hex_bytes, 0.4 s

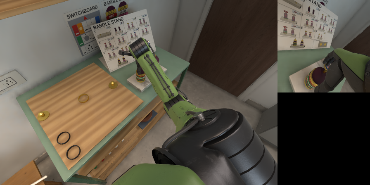R 13 498 556, 0 100 1, 25 -1 97, 74, tips 15 2 125, 21 91 126, 4 91 126, -12 92 122. Base. Head -37 53. Camera 626, 0 80 60, 100 0 0

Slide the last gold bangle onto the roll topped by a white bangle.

9E67C569B7BA8206193A2800800800800800800800800800800800800800800800800800
